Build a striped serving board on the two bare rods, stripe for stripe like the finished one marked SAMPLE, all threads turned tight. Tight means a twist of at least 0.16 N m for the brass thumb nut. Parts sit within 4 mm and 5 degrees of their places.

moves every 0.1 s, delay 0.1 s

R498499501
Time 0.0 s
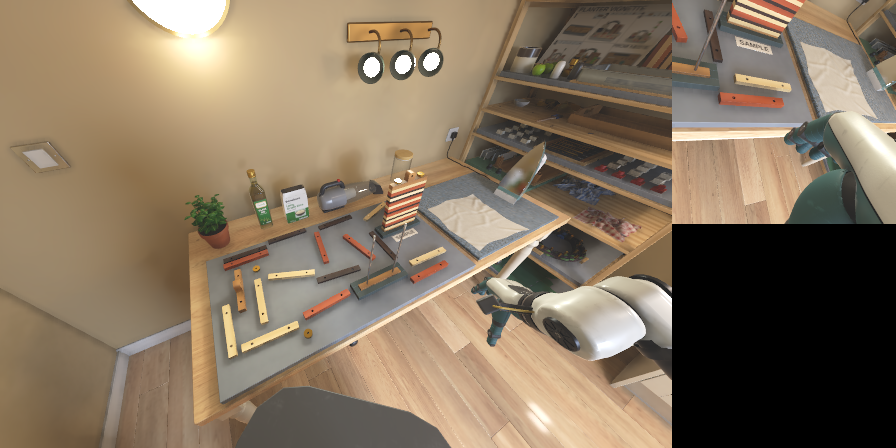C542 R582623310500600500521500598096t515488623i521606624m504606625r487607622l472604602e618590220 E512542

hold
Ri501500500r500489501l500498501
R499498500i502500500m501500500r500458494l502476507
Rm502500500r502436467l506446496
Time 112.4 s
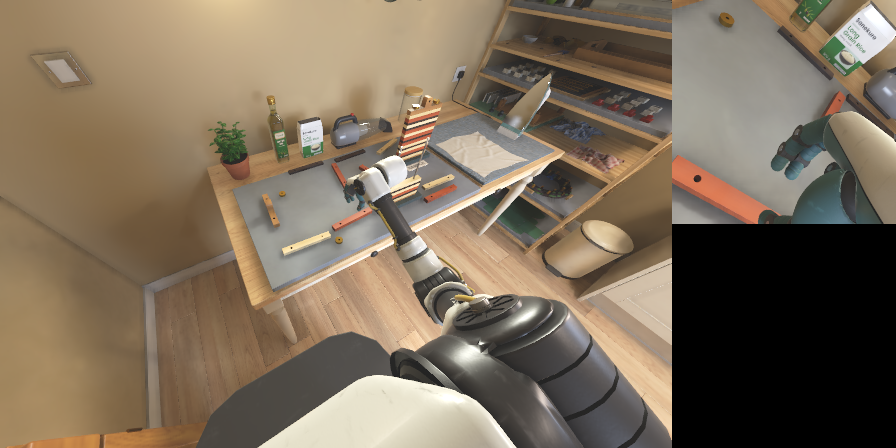C551 R517643387500600500446500584035t515522624i524571625m507572625r490541566l479539560e557621296 E471549

hold
R498501498
hold
hold
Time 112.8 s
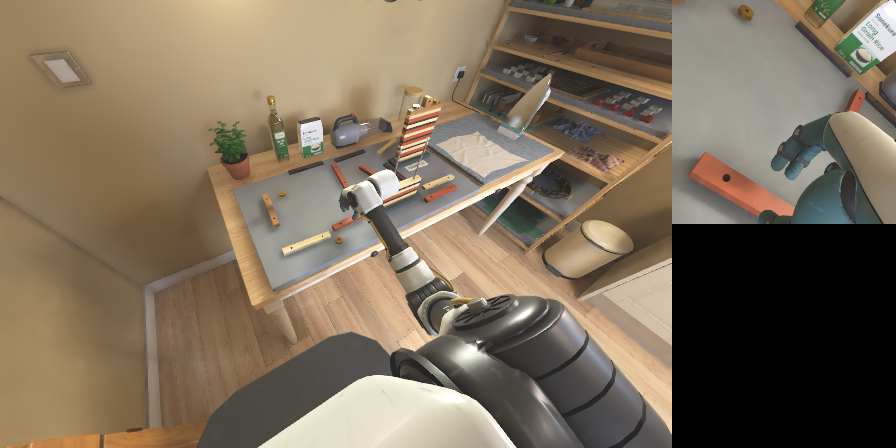C550 R515648385500600500446500584035t515522624i524571625m507572625r490541566l479539560e555623294 E471549

R499505499
R499512498
R499517498
R499516498t500506500i500494500m500494500
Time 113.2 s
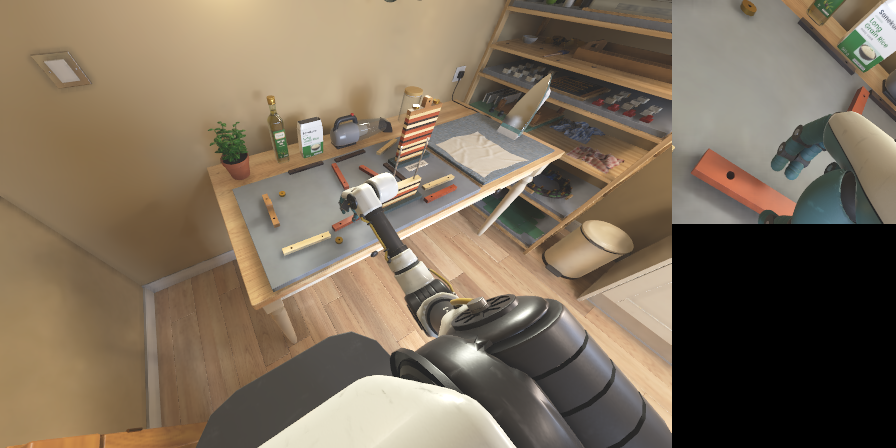C550 R514652385500600500446500584035t515522624i524571625m507572625r490541566l479539560e554623293 E471549

R499513499t500503500i499499500m500499500
R500510499t500509498i499496499m500496499r500500498l500501499
R500504499t500504500i500495500m500495500r500499500l501500500
Ri500496500m500495500
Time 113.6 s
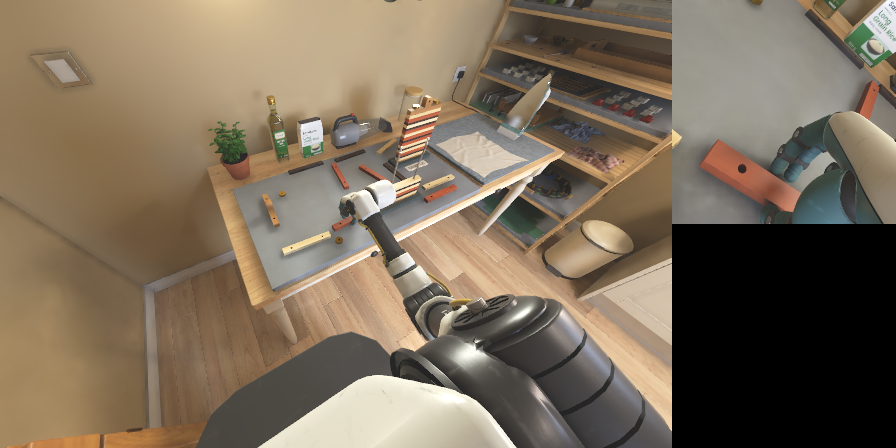C550 R514657385500600500445500584023t515529623i523567625m507567625r490540565l479539559e554624292 E471549

Rt500501501i500497501m500496501r500500501l500500501
Rt500498500i500501500m500495500
Rm500497500
Rt501508498i500496499m500497498r500500499l500500499
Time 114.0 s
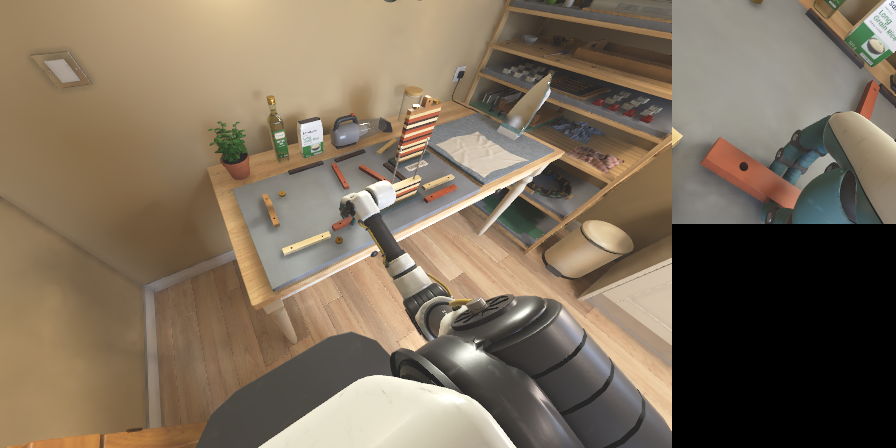C550 R514657385500600500446500584022t515527624i524565625m507563626r490540566l479539560e554624292 E471549

Rt501518495i499491498m499495497r500500497l501500497
Rt502524493i499489497m499492496
Rt502520493r500500497l501500497
Ri498489497m500490496r500500497l501500497
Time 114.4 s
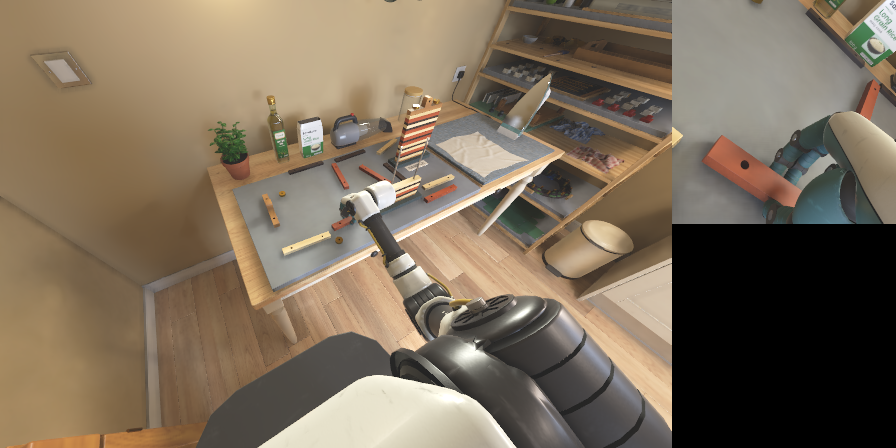C550 R514657385500600500446500584017t515531624i524563625m506563625r490540563l479539557e554624292 E471549

hold
Rr500500497l500500498
Rr500500497l500500498
R500492499
R500481499r499501497l500501498
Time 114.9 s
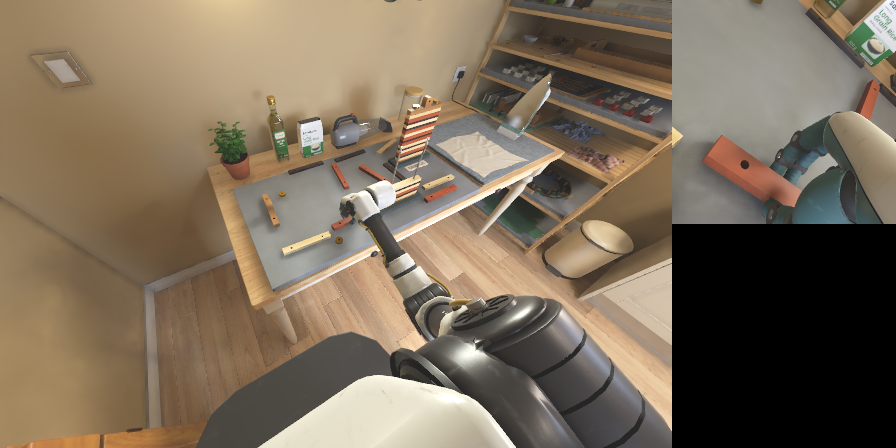C550 R514657385500600500446500584017t515531624i523563626m507563625r491540559l479539554e554624292 E471549

R499467504500499500500
R499454512500498500500
R500445521500496500500t501519494r500501499l500501499
R503438528500495500500
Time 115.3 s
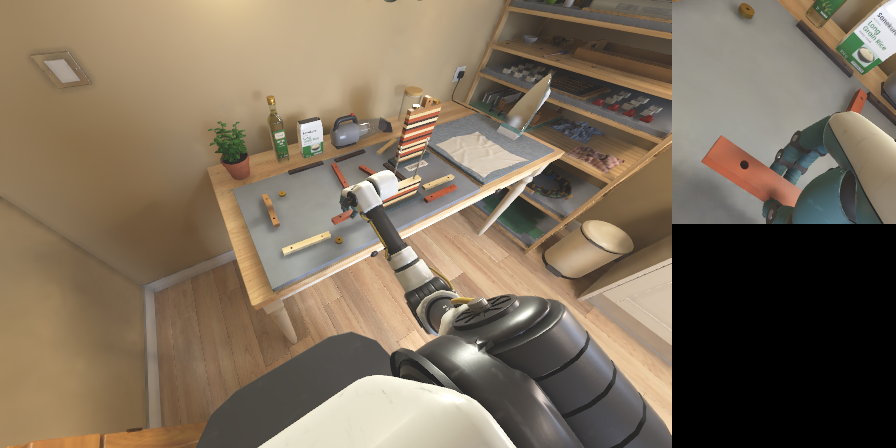C550 R514644388500600500444500583017t515531624i523563626m507563625r490541557l479540552e554620300 E471549

R506435529500493500500
R509433525500492500500r500502499l500501499
R514431519500490500500
R519430512500490500500
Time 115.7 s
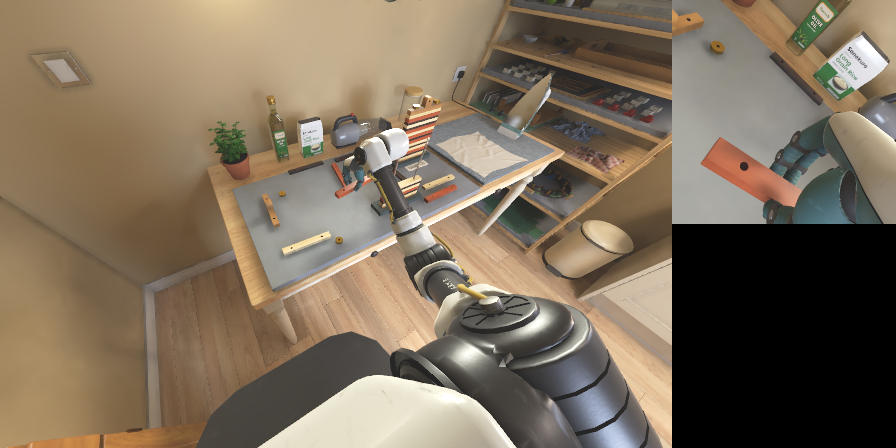C551 R517620399500600500437500577017t515531624i523563625m507563625r490542556l478542551e554606315 E471549

R526431507500490500500
R532435503500491500500
R542444505500496500500
R551454510500503500500
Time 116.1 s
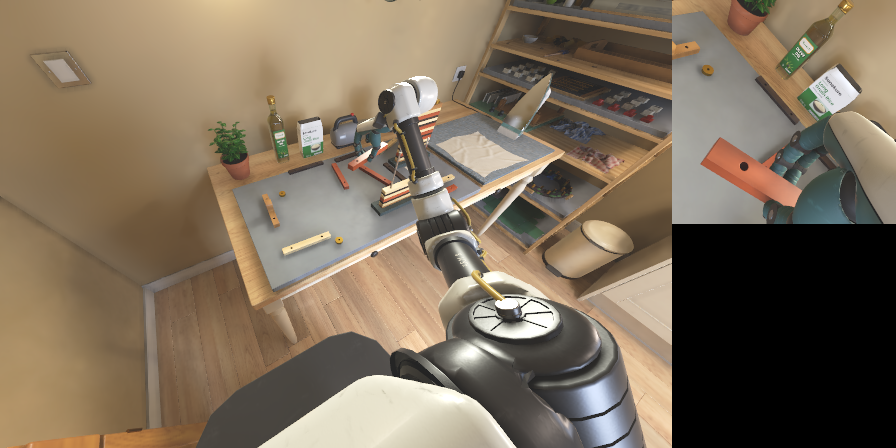C551 R528595402500600500427500568017t515531624i523563625m507563625r490543556l478542551e562590324 E471549

R558468516500512500500
R560480519500519500500
R554490518501521500500
R541495514501518500500
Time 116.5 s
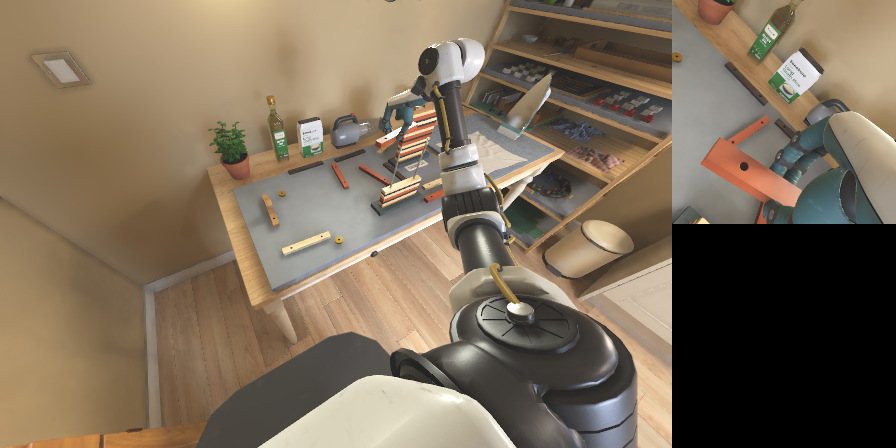C551 R550584408500600499440500580017t515531624i523563625m507563625r490543556l478542551e570580326 E471549

R524498507501512500500
R510498502
hold
hold
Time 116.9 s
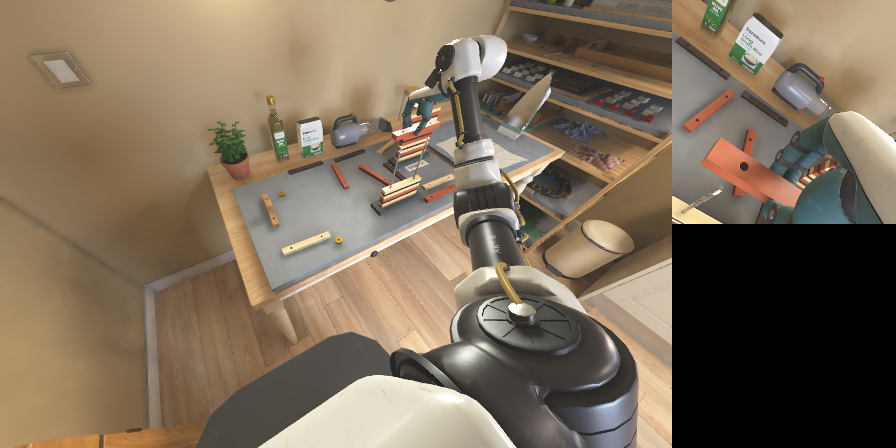C551 R558584412500600500451500587017t515531624i523563625m507563625r490543556l478542551e572579325 E471549

hold
hold
hold
R502505494t503519493i499490496
R504511491501500501500
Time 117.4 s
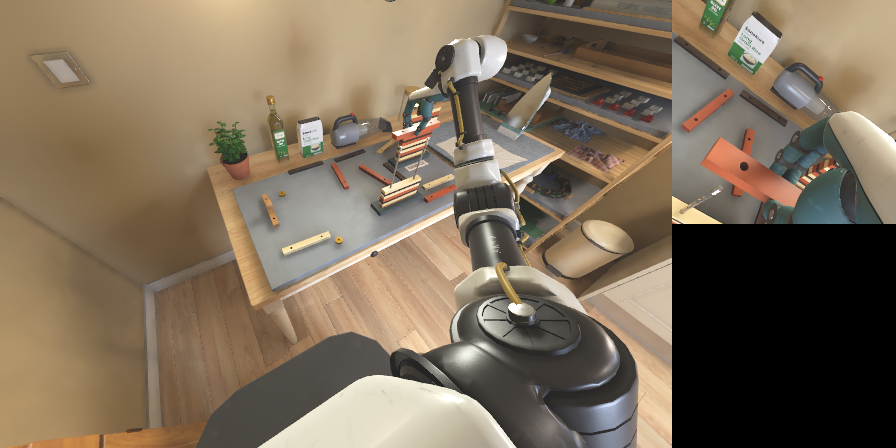C551 R559584411500600500451500587017t515531624i523563625m507563625r490543556l478542551e573580324 E471549

R504513491
R501510495
R499508498
R498507499
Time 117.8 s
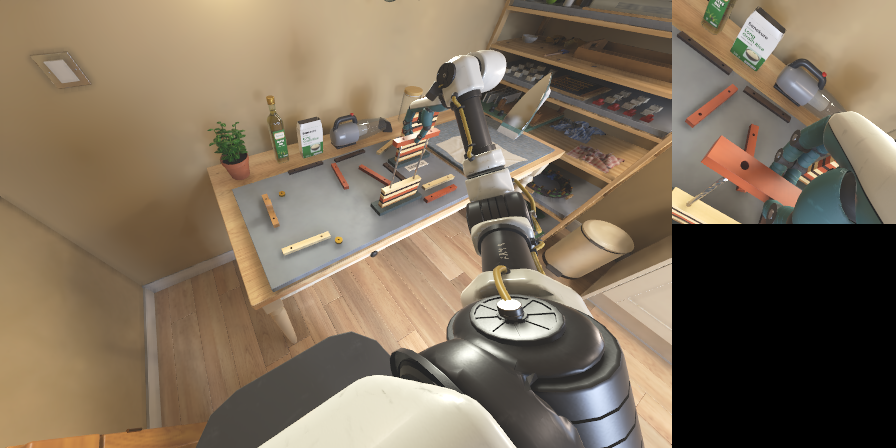C551 R559590410499600501451499587017t515531624i524563625m507563625r490543556l478542551e578582320 E471549

R499505499
R500504498
R500502498
hold
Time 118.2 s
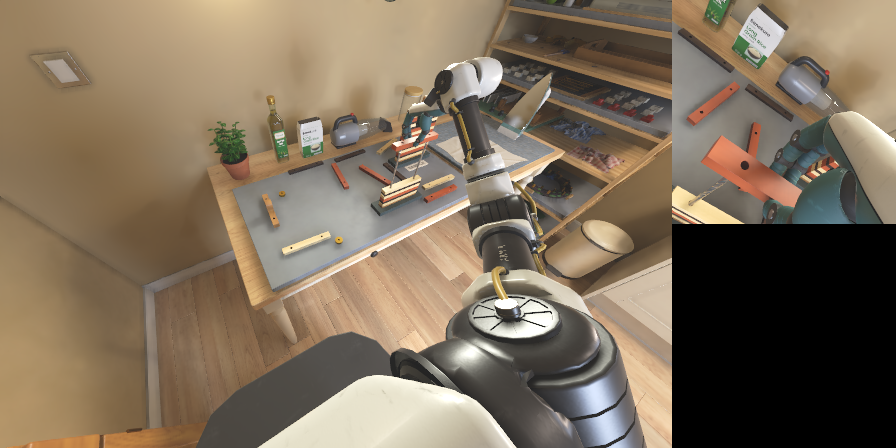C551 R560592410499600501451499587017t515531624i524563625m507563625r490543556l478542551e580582319 E471549

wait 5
R499498498
hold
hold
hold
R500498499498500499500
R500501500497499498500
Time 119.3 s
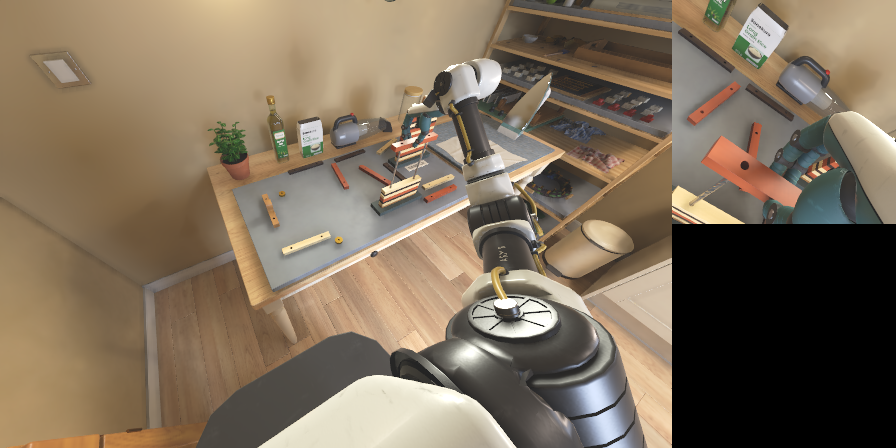C551 R559592410499600501451499587017t515531624i524563625m507563625r490543556l478542551e579583320 E471549

R499517501
R499532500
R500528498
hold
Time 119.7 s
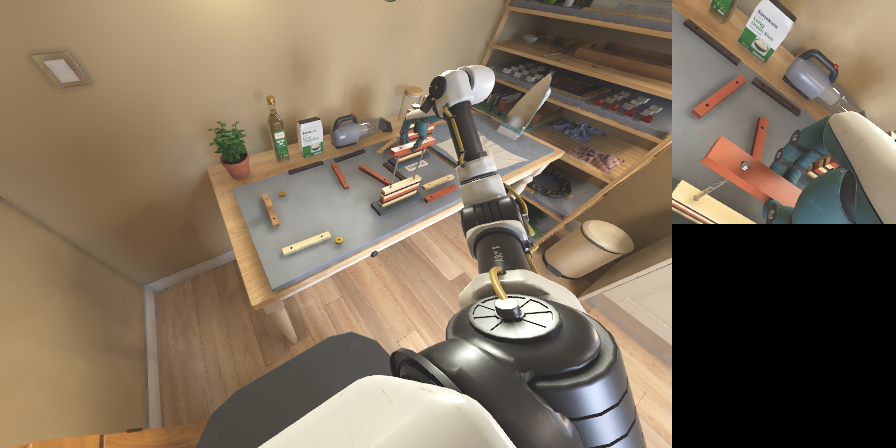C551 R560601410501600498451502587017t515531624i524563625m507563625r490543556l478542551e578586318 E471549

R499499498
hold
hold
hold
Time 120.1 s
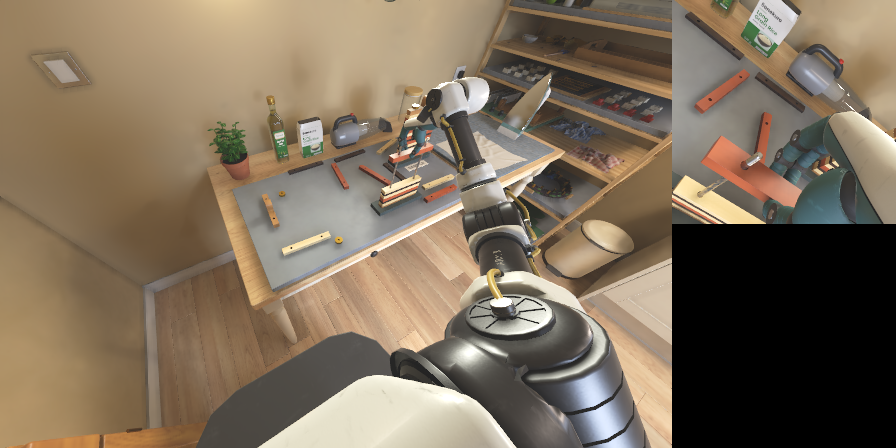C551 R559602410501600498451502587017t515531624i524563625m507563625r490543556l478542551e578586318 E471549

R500510497502500500500
R501523497503500499500
R501533497
R500534498501500500500
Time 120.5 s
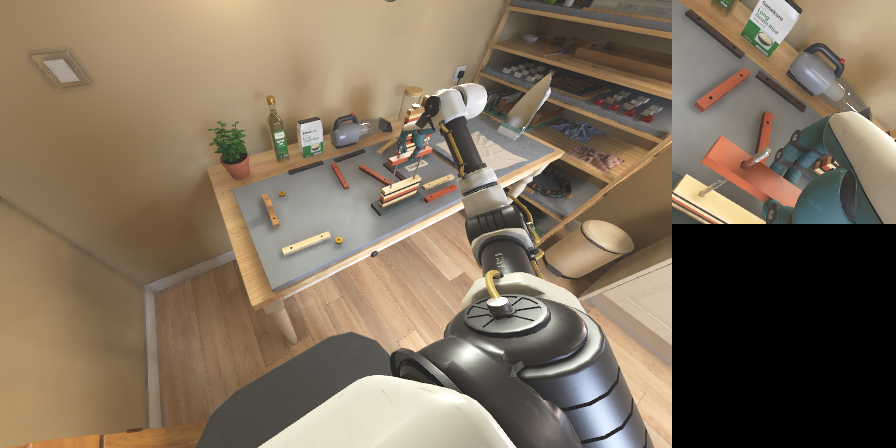C551 R560608410501600500451500587017t515531624i524563625m507563625r490543556l478542551e581589315 E471549

R499536498
R499536498
R500534498
R500530499
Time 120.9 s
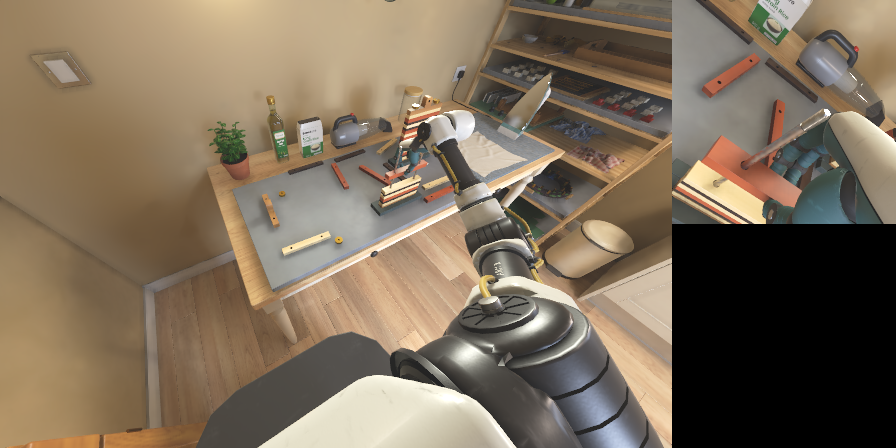C551 R560622410501600501451500587017t515531624i524563625m507563625r490543556l478542551e581594311 E471549

R500523499
R499517498t502514496i499492497m499493497
Rt501505499i500497499m500498499
Rt500499500i500501500m500501500
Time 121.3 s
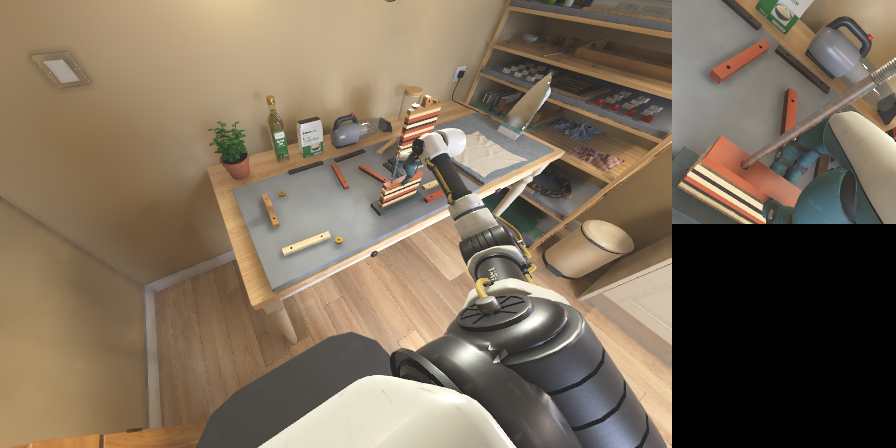C551 R560632410501600501451500587017t515531624i524563625m506563625r490543556l478542551e579597310 E471549

R500498499t500497500i500503500m500503500
R500498499t500496500i500505500m500505500
Rt500494500i500506500m500507500r500498504l500498504
Rt500496500m500505500r500499504l500499503
